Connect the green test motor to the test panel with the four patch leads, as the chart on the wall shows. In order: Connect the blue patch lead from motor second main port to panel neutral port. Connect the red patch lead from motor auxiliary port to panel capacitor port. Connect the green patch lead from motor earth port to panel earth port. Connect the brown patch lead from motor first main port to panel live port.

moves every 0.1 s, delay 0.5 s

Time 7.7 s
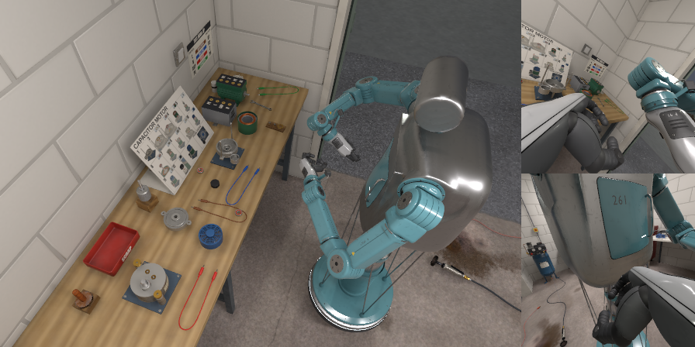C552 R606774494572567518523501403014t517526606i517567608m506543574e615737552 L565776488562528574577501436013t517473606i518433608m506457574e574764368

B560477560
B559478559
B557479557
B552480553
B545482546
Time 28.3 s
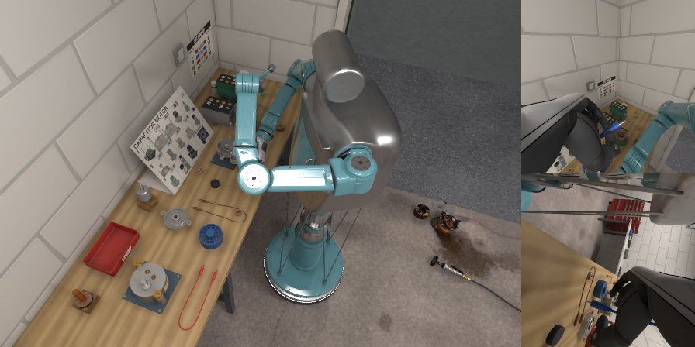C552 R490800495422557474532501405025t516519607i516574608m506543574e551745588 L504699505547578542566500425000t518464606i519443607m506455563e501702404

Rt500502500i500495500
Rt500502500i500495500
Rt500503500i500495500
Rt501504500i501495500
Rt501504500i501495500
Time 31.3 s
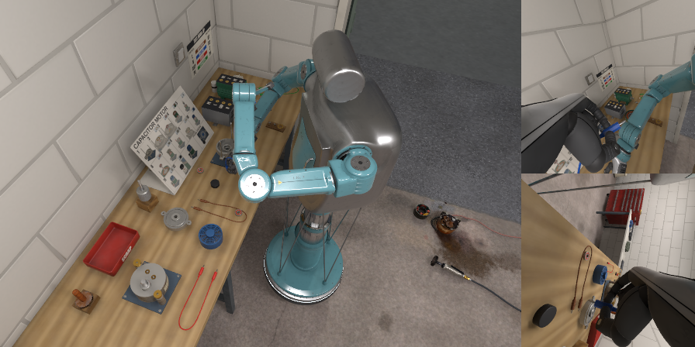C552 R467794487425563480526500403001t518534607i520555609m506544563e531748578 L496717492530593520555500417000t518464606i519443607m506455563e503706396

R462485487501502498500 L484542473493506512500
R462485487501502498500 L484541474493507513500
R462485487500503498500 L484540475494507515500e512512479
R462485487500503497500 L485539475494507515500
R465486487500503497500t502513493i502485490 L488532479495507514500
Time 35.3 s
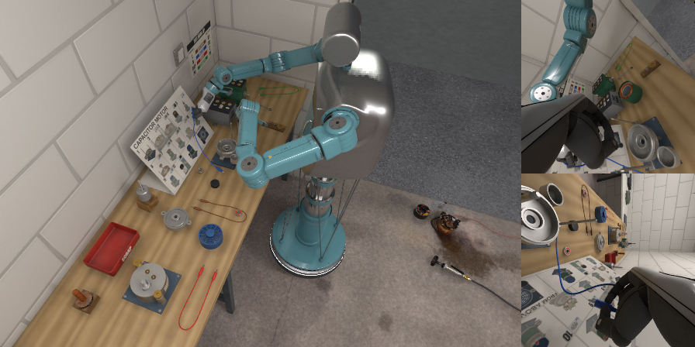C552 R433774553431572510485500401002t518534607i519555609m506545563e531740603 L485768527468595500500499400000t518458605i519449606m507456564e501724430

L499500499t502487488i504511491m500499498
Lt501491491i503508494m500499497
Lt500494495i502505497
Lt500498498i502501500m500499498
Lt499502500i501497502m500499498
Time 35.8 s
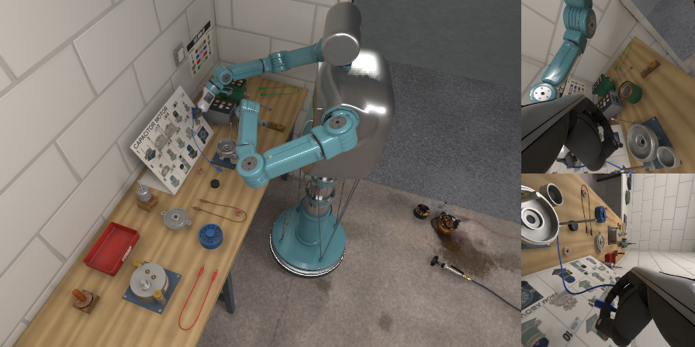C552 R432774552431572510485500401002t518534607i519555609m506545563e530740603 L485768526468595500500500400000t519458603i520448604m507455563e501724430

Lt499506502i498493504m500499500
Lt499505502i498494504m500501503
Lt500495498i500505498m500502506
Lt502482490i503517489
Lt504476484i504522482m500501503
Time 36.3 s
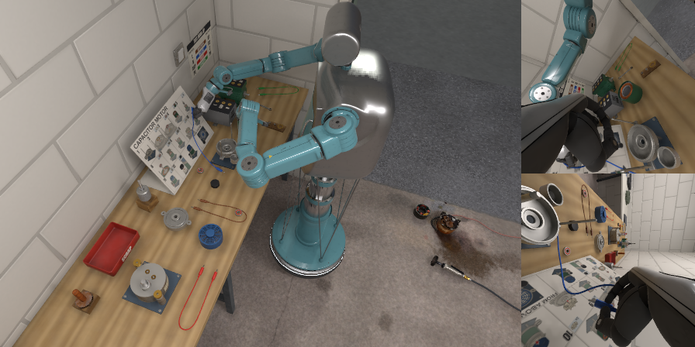C552 R432774552431572510485500401002t518534607i519555609m506545563e530740603 L484768526468595500500500400000t519460603i522448604m507454559e501724430

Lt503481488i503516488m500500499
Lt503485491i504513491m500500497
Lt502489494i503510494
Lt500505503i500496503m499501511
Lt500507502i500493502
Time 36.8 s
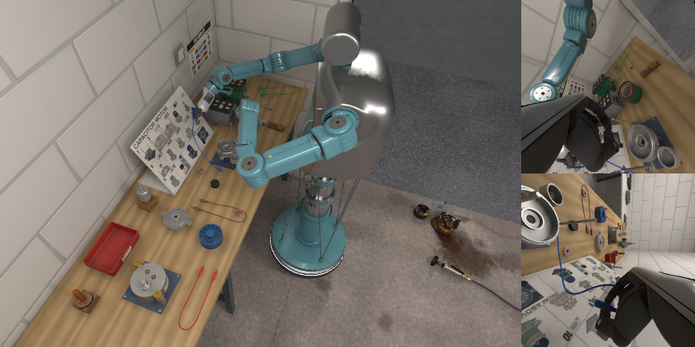C552 R432774552431572510485500401002t518534607i519555609m506545563e530740603 L484768526468595500500500400000t518459602i520448605m507456565e501724430

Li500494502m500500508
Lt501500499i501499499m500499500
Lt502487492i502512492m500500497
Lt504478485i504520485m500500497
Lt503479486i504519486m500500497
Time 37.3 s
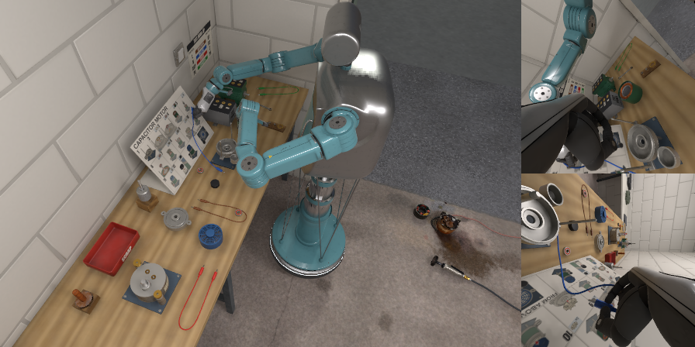C552 R432774552431572510485500401002t518534607i519555609m506545563e530740603 L484768526468595500500500400000t517461605i519445607m506457571e501724430

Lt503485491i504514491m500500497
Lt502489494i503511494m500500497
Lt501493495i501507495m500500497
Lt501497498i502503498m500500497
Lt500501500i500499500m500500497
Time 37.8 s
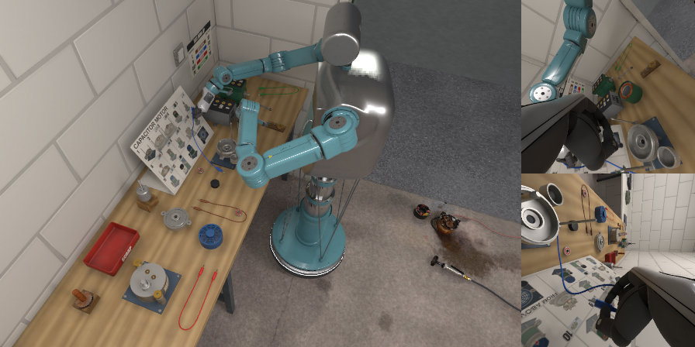C552 R432774552431572510485500401002t518534607i519555609m506545563e530740603 L484768526468595500500500400000t518458603i519447605m506456568e501724430

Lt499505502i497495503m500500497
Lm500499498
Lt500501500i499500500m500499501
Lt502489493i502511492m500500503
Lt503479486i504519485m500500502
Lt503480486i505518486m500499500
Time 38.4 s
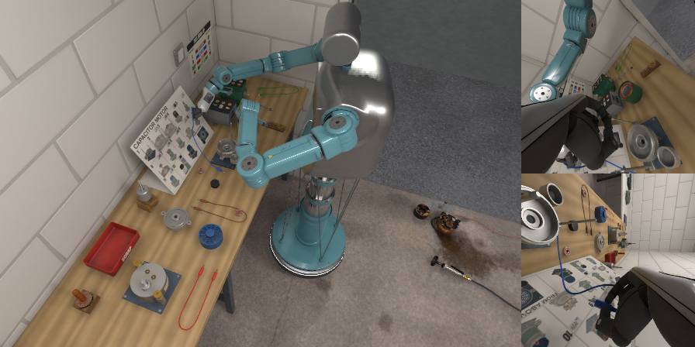C552 R432774552431572510485500401002t518534607i519555609m506545563e530740603 L484768526468595500500500400000t518458603i521447606m506456564e501724430

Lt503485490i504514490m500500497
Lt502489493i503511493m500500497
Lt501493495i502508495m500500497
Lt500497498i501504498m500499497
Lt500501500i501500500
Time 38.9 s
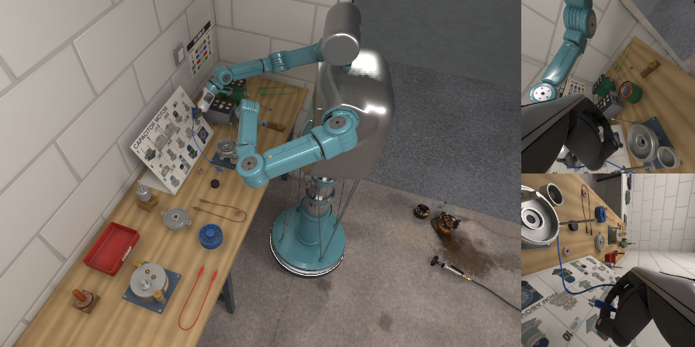C552 R432774552431572510485500401002t518534607i519555609m506545563e530740603 L484768526468595500500500400000t518458603i519447605m506456565e501724430

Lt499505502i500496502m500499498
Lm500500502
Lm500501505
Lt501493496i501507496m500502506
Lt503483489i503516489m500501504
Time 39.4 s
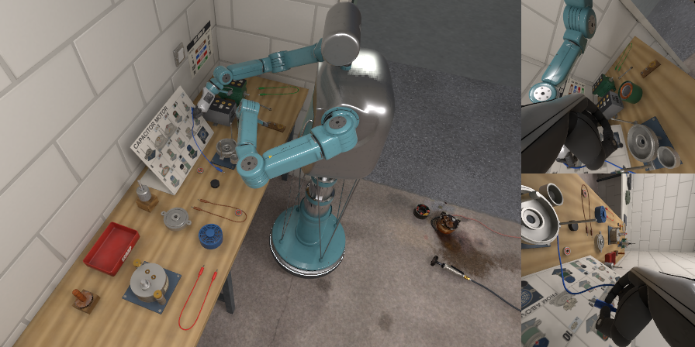C552 R432774552431572510485500401002t518534607i519555609m506545563e530740603 L484768526468595500500500400000t518458603i519447605m506455561e501724430

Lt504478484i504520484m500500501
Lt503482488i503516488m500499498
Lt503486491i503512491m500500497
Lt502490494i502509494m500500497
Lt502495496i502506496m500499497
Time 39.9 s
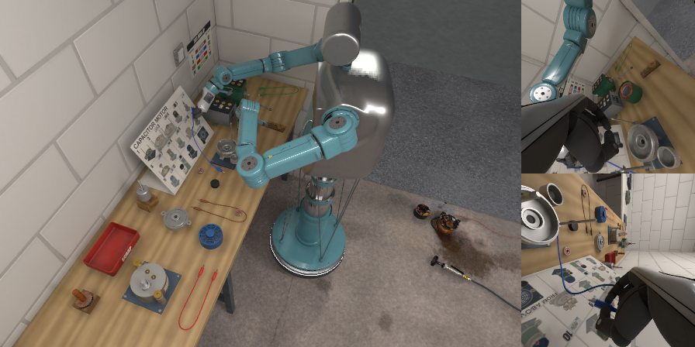C552 R432774552431572510485500401002t518534607i519555609m506545563e530740603 L484768526468595500500500400000t518458603i520448605m506456565e501724430

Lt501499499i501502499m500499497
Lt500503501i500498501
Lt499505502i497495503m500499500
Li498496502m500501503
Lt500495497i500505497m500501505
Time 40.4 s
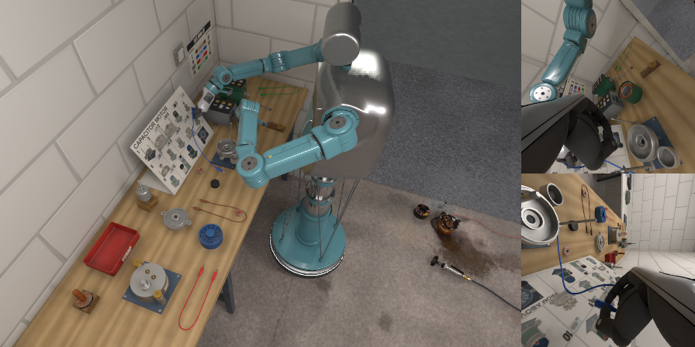C552 R432774552431572510485500401002t518534607i519555609m506545563e530740603 L484768526468595500500500400000t518458603i520448605m506455562e501724430

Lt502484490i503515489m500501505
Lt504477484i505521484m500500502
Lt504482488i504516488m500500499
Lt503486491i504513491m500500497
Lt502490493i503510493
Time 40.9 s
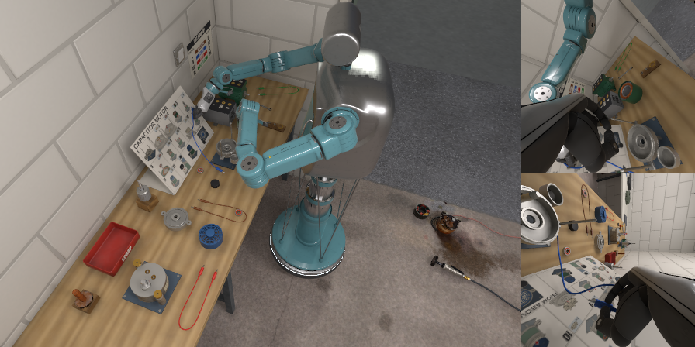C552 R432774552431572510485500401002t518534607i519555609m506545563e530740603 L484768526468595500500500400000t518462604i520445607m506455563e501724430

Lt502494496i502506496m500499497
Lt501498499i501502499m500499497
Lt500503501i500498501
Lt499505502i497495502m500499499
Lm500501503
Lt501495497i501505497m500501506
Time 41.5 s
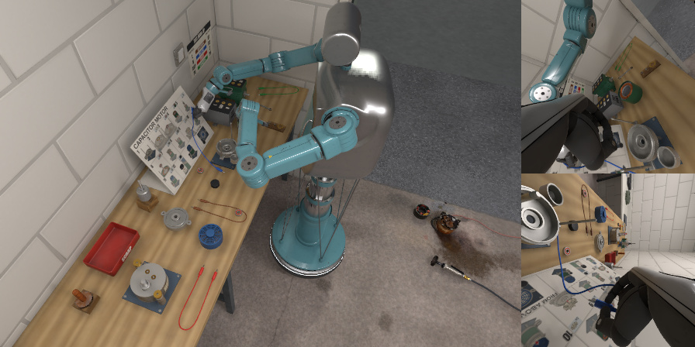C552 R432774552431572510485500401002t518534607i519555609m506545563e530740603 L484768526468595500500500400000t518458603i520448605m507455562e501724430

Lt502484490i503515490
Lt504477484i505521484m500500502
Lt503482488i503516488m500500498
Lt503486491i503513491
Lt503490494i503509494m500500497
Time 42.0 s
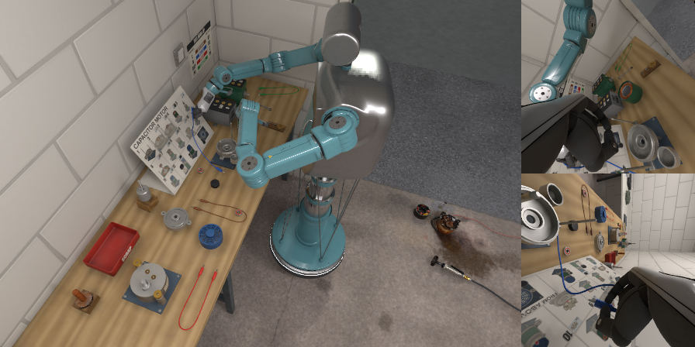C552 R432774552431572510485500401002t518534607i519555609m506545563e530740603 L484768526468595500500500400000t517462605i519444607m507455562e501724430

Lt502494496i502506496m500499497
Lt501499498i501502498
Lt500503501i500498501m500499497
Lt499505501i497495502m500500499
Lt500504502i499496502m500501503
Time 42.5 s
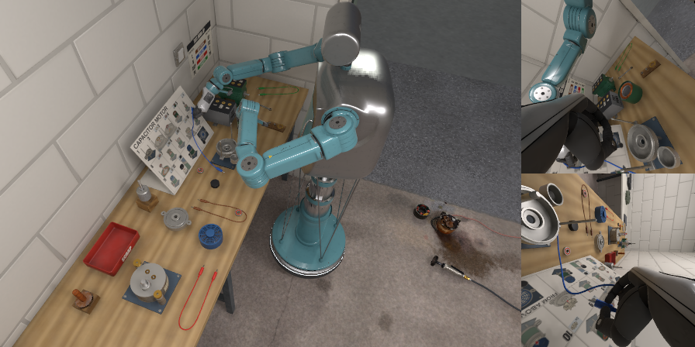C552 R432774552431572510485500401002t518534607i519555609m506545563e530740603 L484768526468595500500500400000t517458603i519448605m507455563e501724430

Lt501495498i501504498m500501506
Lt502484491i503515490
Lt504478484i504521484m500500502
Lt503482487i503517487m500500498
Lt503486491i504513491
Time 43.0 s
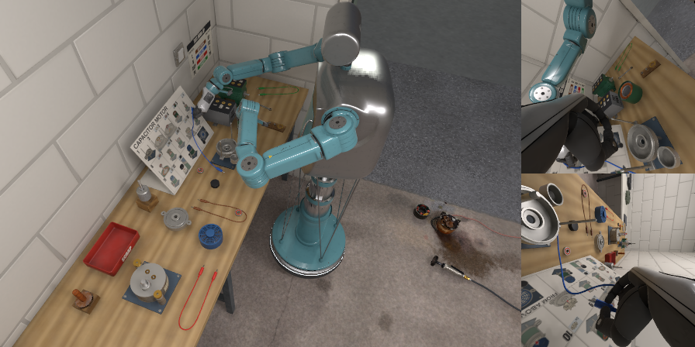C552 R432774552431572510485500401002t518534607i519555609m506545563e530740603 L484768526468595500500500400000t517461604i520445607m507454560e501724430

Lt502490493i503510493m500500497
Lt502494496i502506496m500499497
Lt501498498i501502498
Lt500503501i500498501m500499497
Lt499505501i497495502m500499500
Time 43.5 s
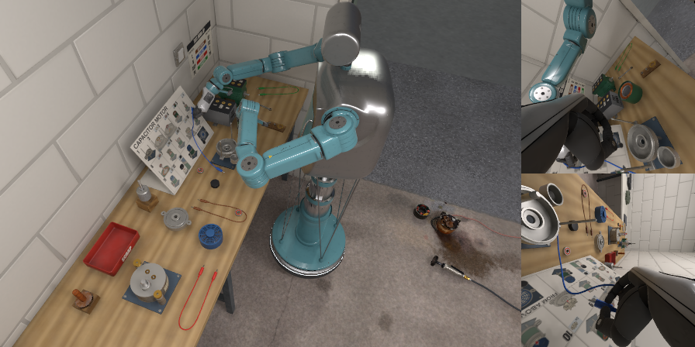C552 R432774552431572510485500401002t518534607i519555609m506545563e530740603 L484768526468595500500500400000t517458603i519448606m507455564e501724430

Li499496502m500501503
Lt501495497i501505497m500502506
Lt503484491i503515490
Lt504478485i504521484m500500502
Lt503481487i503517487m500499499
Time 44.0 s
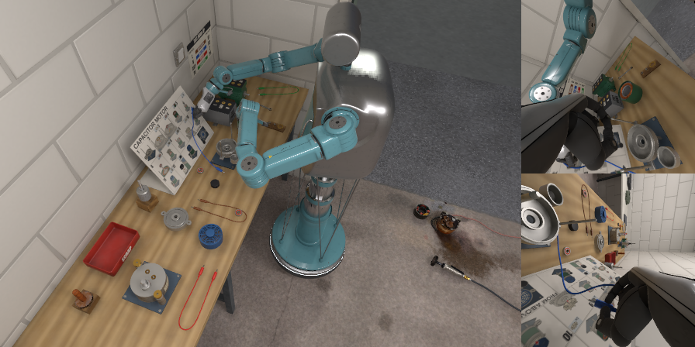C552 R432774552431572510485500401002t518534607i519555609m506545563e530740603 L484768526468595500500500400000t517460604i520446606m507454560e501724430

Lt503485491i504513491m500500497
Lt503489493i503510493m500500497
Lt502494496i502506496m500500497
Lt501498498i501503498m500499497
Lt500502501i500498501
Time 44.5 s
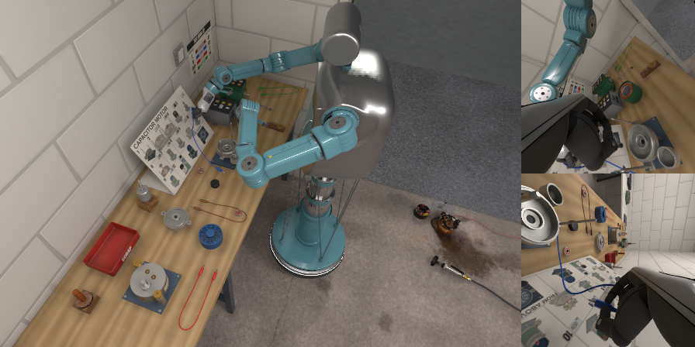C552 R432774552431572510485500401002t518534607i519555609m506545563e530740603 L484768526468595500500500400000t517458603i519448605m507456565e501724430

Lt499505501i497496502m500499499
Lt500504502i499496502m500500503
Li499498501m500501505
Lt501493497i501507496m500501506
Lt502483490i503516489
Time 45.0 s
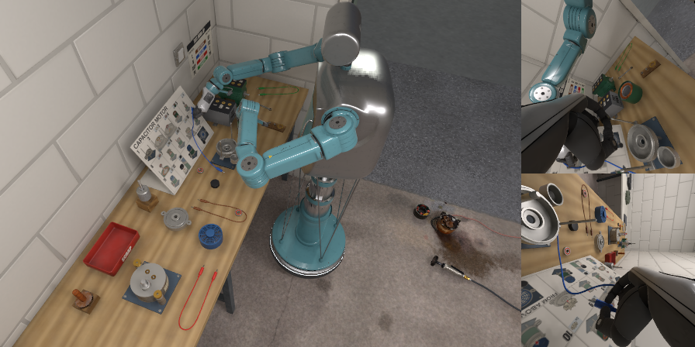C552 R432774552431572510485500401002t518534607i519555609m506545563e530740603 L484768526468595500500500400000t518458603i522448605m507455561e501724430

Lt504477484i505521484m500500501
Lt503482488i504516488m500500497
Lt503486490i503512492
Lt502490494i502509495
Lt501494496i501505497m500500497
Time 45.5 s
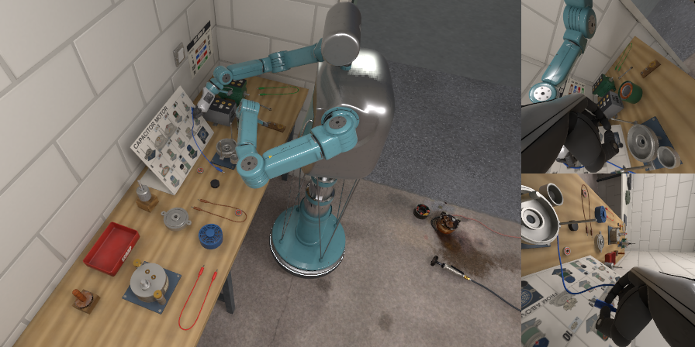C552 R432774552431572510485500401002t518534607i519555609m506545563e530740603 L484768526468595500500500400000t518459604i520448606m507456566e501724430

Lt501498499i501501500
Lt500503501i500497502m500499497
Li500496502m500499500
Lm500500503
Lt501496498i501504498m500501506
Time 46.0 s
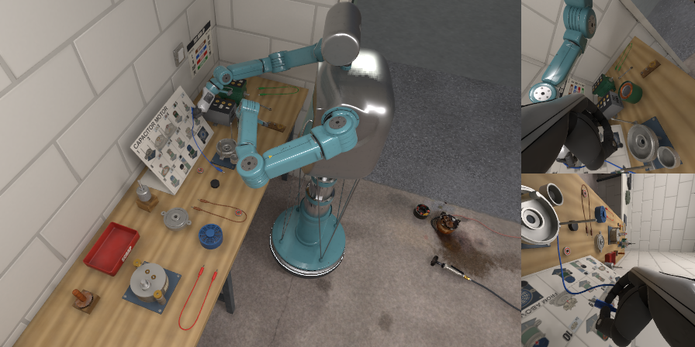C552 R432774552431572510485500401002t518534607i519555609m506545563e530740603 L484768526468595500500500400000t517459604i519448605m507456562e501724430

Lt502486491i502514491
Lt504478484i504520484m500500502
Li504518485m500500499
Lt503484489i503514489m500500497
Lt503489492i503510492m500500497
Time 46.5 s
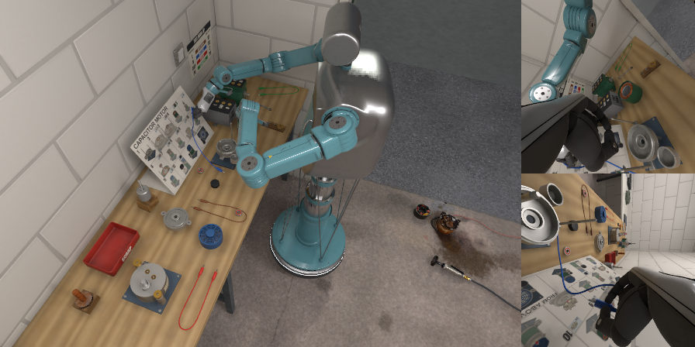C552 R432774552431572510485500401002t518534607i519555609m506545563e530740603 L484768526468595500500500400000t518460604i520447606m507456565e501724430

Lt502493495i502507495m500500497
Lt501497498i501503498m500499497
R502496498500498499500 L501500500500500501500t501499499i501501499m500500499
R504490494499494497500 L503500500500500502500t500507501i500493501m500501505
R507480489499491496500 L507500500500499504500t499514501i498484502m499501509
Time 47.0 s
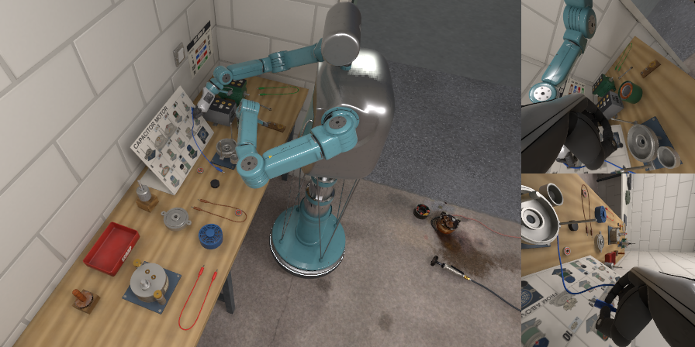C552 R432774552431572510485500401002t518534607i519555609m506545563e530740603 L484768526468595500500500400000t517458604i519448606m507456564e501724430

R511470484500488494500 L511501500500499505500t500517503i498482502m499502509
R514463479500487493500 L515501501500500506500t500514504i498488502m500501507
R516459477500487493500t501515492i503485490 L518501501500500507500t500507501m500500505
R516458476500488494500t501514492 L519500502500499507500t500502500
R516457476500489495500 L519501502500499507500t500499499i500501499
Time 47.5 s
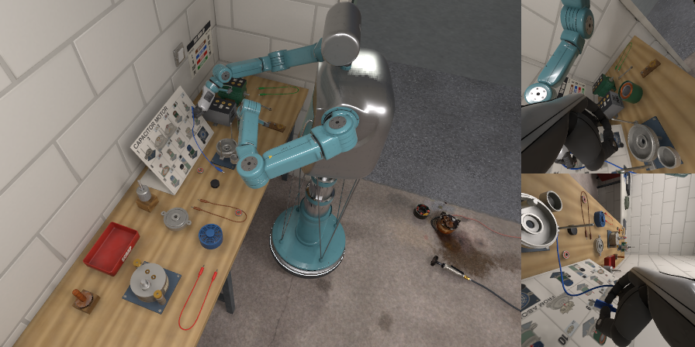C552 R434770549433574505492500400002t518534607i519555609m506545563e529737603 L486768526465594499500500400000t517463604i519442607m507457566e501725430

R516458476501489495500t501513493i503486491 L518501501500500506500
R517458476501490494500 L515501501500500506500
R516459477501490495500 L510500501500499505500t500499500i500501500
R515461478501491495500 L506500501500499504500
R514463479501491495500 L504500500t500498500i500501500
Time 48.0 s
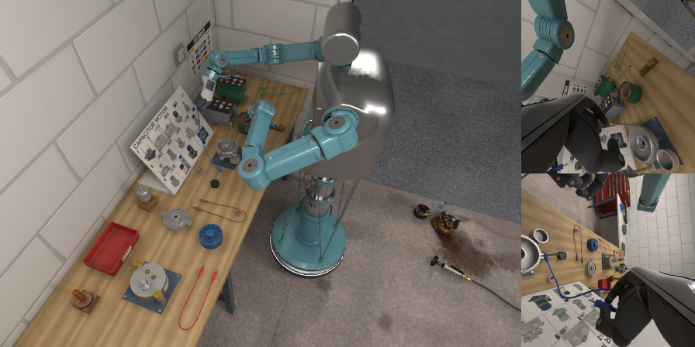C552 R443747535443581490517500401002t518534607i519555609m506545563e522727600 L495768526453588499501500400017t517476606i518430608m506457574e503729432

R514464480501491496500
R513467481501491496500
R512470482502492496500
R510472484502492496500
R510474485502492496500
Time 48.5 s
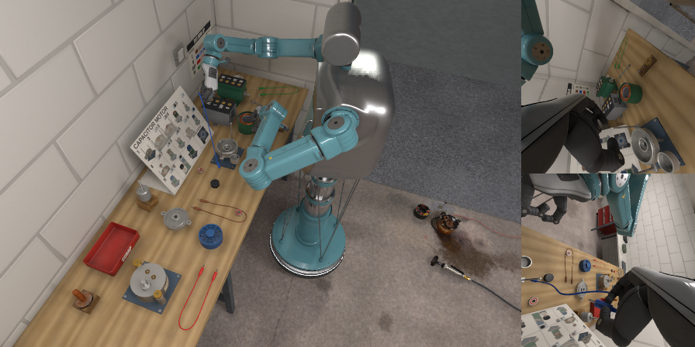C552 R451728525452586483532500405002t518534607i518555609m506545563e515715593 L499768527447585499502500400015t517475606i518432608m506457574e503732434

R509477487501492497500
R508479488501493497500
R506483491502493497500
R505487492502494497500
R504490494502495498500
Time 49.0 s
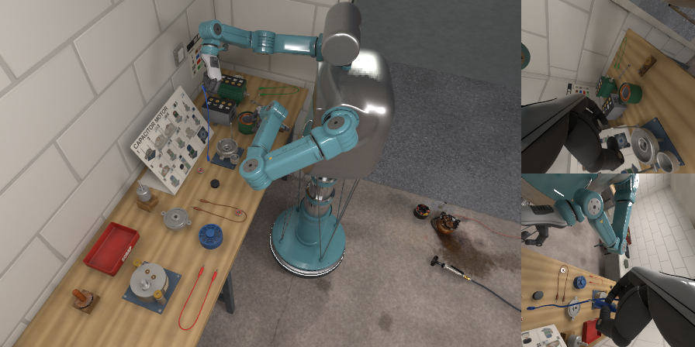C552 R458711514462590479548500412002t518534607i518555609m506545563e511702582 L499768527447585499502500400014t517474606i518432607m506457574e503732434

R503491495501495498500
R503494497
R502497498
hold
hold
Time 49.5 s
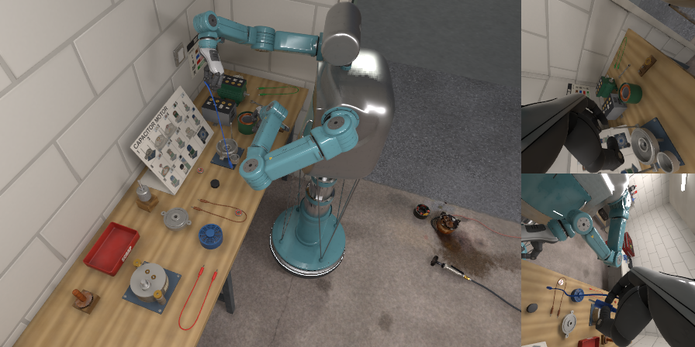C552 R461704510469592478557500418002t518534607i518555609m506545563e510694574 L499768526447585499502500400014t517474606i518432607m506457574e503732434

hold
hold
hold
hold
hold
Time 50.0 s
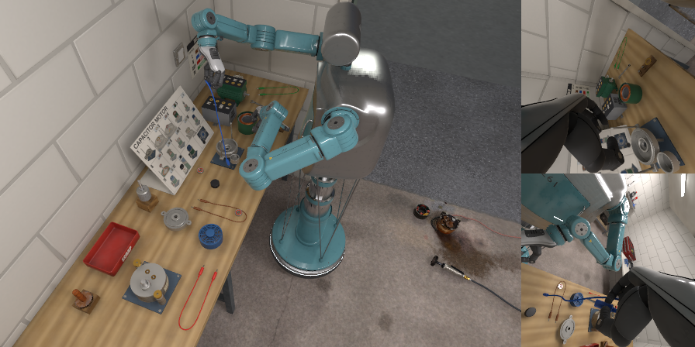C552 R462703509470592477559499419002t518534607i518555609m506545563e510692572 L499768527447585499502500400014t517474606i518432607m506457574e503732434

hold
hold
hold
hold
hold
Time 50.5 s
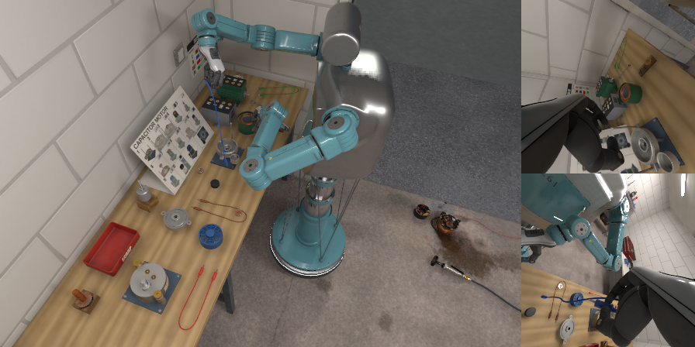C552 R462703509470592477559499419002t518534607i518555609m506545563e510692572 L499768527447585499502500400014t517474606i518432607m506457574e503732434

hold
R500500500501499500500
hold
R500500500500500500500
hold
